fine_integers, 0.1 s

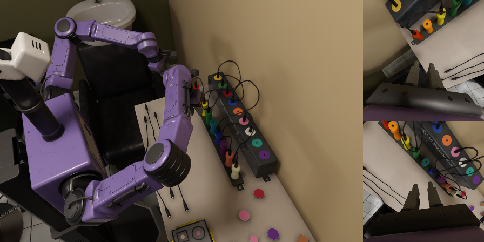R 529 -29 226, 28 1 -96, 69 -69 20, 24. L 536 252 204, 32 1 -95, -77 -57 -27, 24. Base. Camera 240 -655 1006, 22 60 -77, 89 -45 -10
52927,-2943,22612,27689,11848,4099,2420,53609,25158,20388,-26229,13619,-4299,2421,0,0,0

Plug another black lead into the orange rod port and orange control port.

47609,-8499,19777,25886,13512,196,2420,49852,24415,17575,-23748,15732,-852,2421,-4,0,-1
